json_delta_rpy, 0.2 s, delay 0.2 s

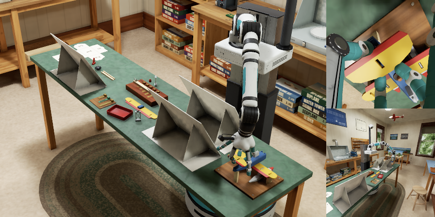R 586 392 145, -2 -11 -99, -99 14 0, 41, tips 0 -29 146, 98 -32 142, 17 23 146, -17 23 147, -89 -29 145. Base. Camera 1962 1235 1395, -61 -58 -53, -69 72 0

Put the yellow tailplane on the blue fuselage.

{"arm": {"position": {"x": -0.5, "y": 0.7, "z": -0.8}, "grip": 0.17}}
